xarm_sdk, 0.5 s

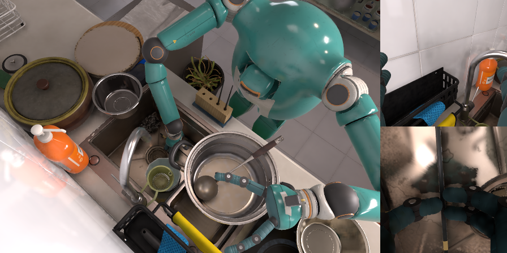R 424 -114 14, -1 1 -100, 99 15 -1, 0, tips 0 -10 129, 12 7 131, -12 8 130. L 577 260 651, 82 -57 -7, -57 -82 -3, 126, tips 0 75 145, 12 -74 147, -12 -74 147. Base. Camera 701 257 1228, -30 -30 -91, -76 64 4
right.set_servo_cartesian([423.6, -113.8, 14.3, -179.6, -0.4, 98.8])
right.set_gripper_position(3)
right.move_thumb(0.0, -10.1, 129.2)
right.move_index(11.5, 7.3, 130.8)
right.move_middle(-11.5, 7.5, 130.3)
left.set_servo_cartesian([576.9, 260.3, 651.0, -153.3, -85.6, -61.7])
left.set_gripper_position(850)
left.move_thumb(0.0, 75.1, 145.4)
left.move_index(11.5, -74.1, 146.5)
left.move_middle(-11.5, -74.1, 146.5)
base.move(0.0, 0.0, 0.0)

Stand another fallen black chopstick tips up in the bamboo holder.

right.set_servo_cartesian([424.0, -113.8, 29.5, -179.6, -0.4, 98.7])
right.set_gripper_position(0)
right.move_thumb(0.0, -7.0, 127.6)
right.move_index(11.5, 5.5, 129.4)
right.move_middle(-11.5, 5.5, 129.4)
left.set_servo_cartesian([577.0, 260.3, 651.1, -153.3, -85.6, -61.6])
base.move(0.0, -0.2, 0.0)
